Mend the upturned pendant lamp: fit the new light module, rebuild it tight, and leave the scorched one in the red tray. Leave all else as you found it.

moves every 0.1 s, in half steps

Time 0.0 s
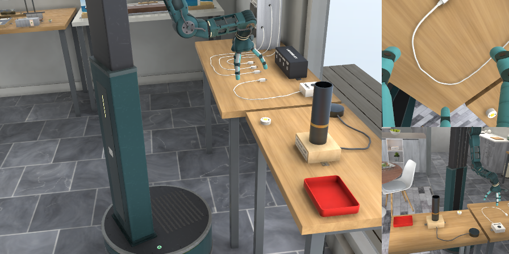C527 R552664696516599495545488411148t500416653i573542653m427542653e484602663

R496500498
B500500499
B500500495
B500500489
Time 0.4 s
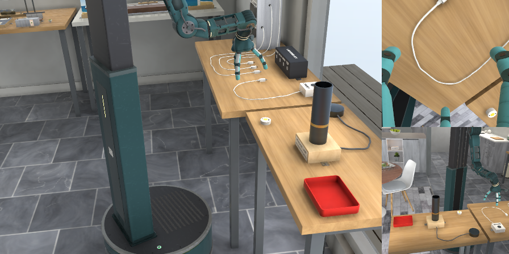C527 R552664695516599495544488411148t500416653i573542653m427542653e484602662

B500500482
B500500476
R498500495 B500500471
B500500466
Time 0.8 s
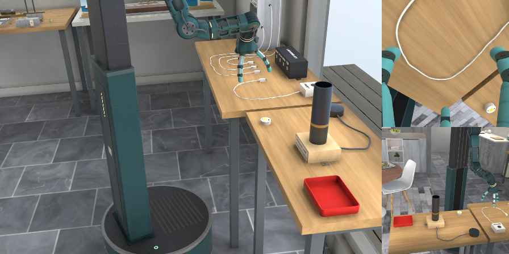C527 R555664687515599494538488408148t500416653i573542653m427542653e485602660

B500500461
R497500496 B500500455
B500500451
R500500496 B499500444
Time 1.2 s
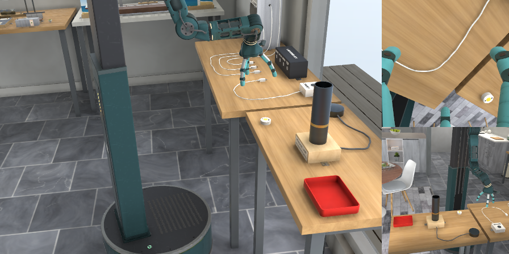C527 R558663673515598491525487404148t500416653i573542653m427542653e488602654

B499500439
B500500436
B501500433
B501500430
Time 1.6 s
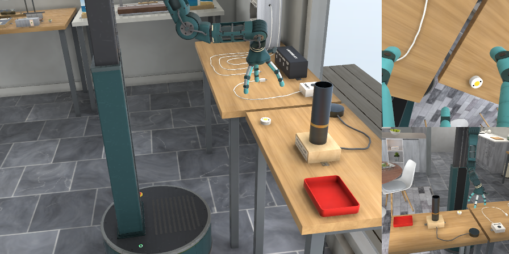C527 R563664647513599489506488401148t500416653i573542653m427542653e492600643

B501500426
B500500423
R489498508 B499500421
B499500418
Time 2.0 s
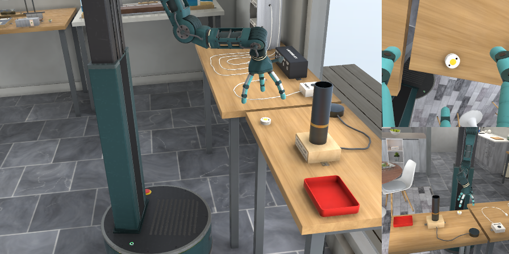C527 R559663621510599486484488402148t500416653i573542653m427542653e490600631

B500500415
B501500413
B501500413
B500500412
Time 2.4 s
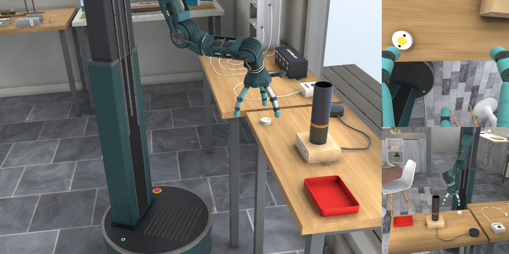C527 R552664593507599485463489408148t500416653i573542653m427542653e485600619

B500500410
B500500410
B500500410
B500500411
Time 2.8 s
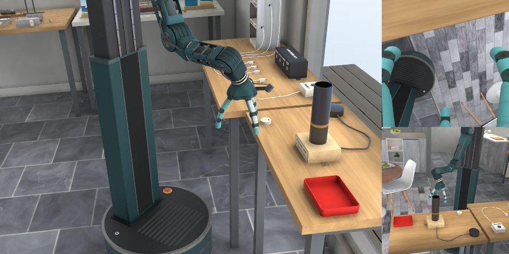C527 R532664564502599483438488423148t500416653i573542653m427542653e477600608

B500500412
B500500413
B500500414
B500500414
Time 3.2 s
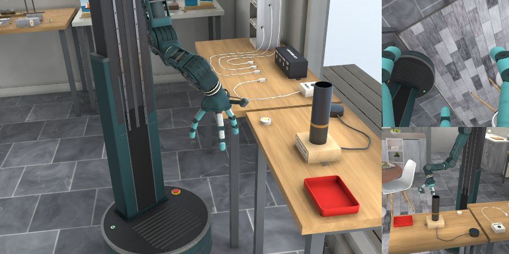C527 R506663544499599483420489440148t500416653i573542653m427542653e467600600

B501500415
B500500421
B500500425
B500500429
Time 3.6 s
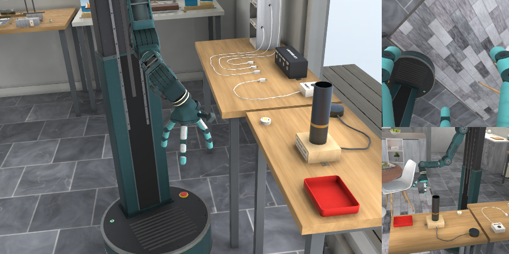C527 R484664530494599485409488460148t500416653i573542653m427542653e458599593

B500500432
B499500436
B500500441
R493508488 B501500446
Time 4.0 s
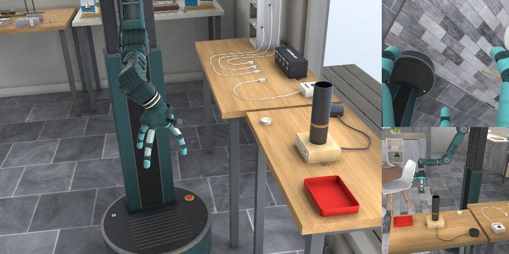C527 R461663524492599486403489477148t500416653i573542653m427542653e448599591

B501500449
B500500453
B500500459
B499500464
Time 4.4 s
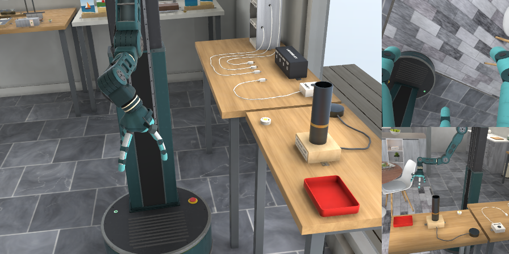C527 R447663522489599487401488490148t500416653i573542653m427542653e441599589

B499500469
B500500474
B500500481
R507506495 B500500487
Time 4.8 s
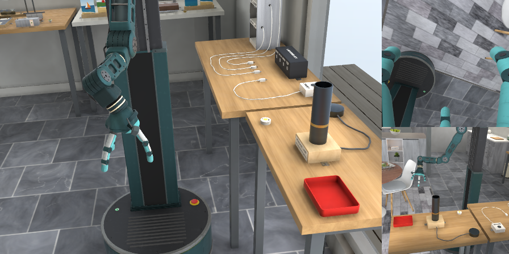C527 R437664522489599488401488497148t500416653i573542653m427542653e436599589

B500500492
B502500497
B508500500
B517500501
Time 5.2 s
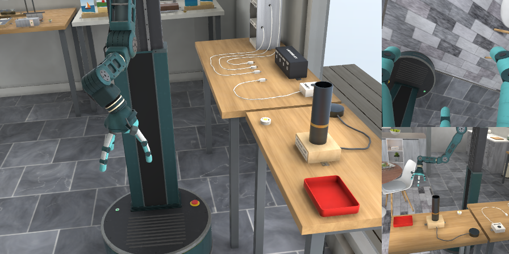C527 R437663521489599487401488498148t500416653i573542653m427542653e436599589

B529500501
B539500500
B548500500
B555500500
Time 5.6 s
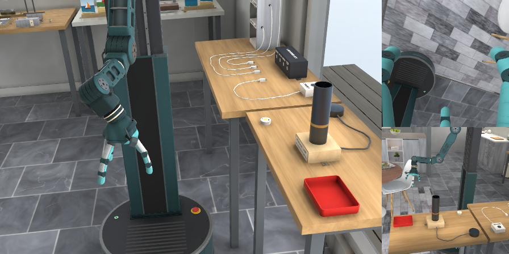C527 R438663503488599488401488498148t500416653i573542653m427542653e437599574

B563500499
B568500502
B570500501
B570500501
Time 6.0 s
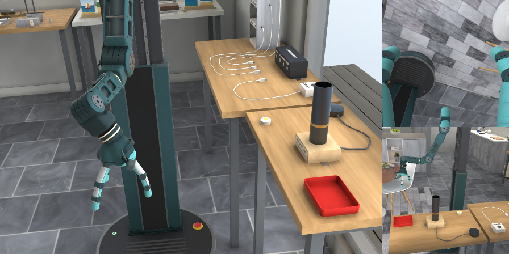C527 R441663475489599488401488498148t500416653i573542653m427542653e439599546

B568500501
B565500501
B562500500
B559500499
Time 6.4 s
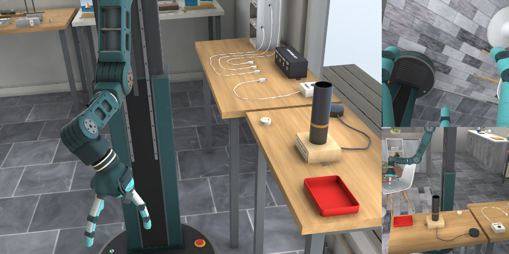C527 R443665445489599489401488498148t500416653i573542653m427542653e441600520

B550500500
R500494518 B540500501
B530500500
B521500500
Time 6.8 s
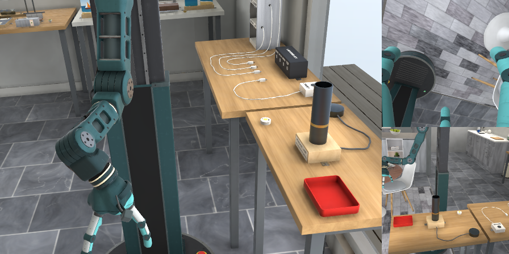C527 R444664431489599488401488498148t500416653i573542653m427542653e443601504

B510500500
B503500503
B500500509
B501500517
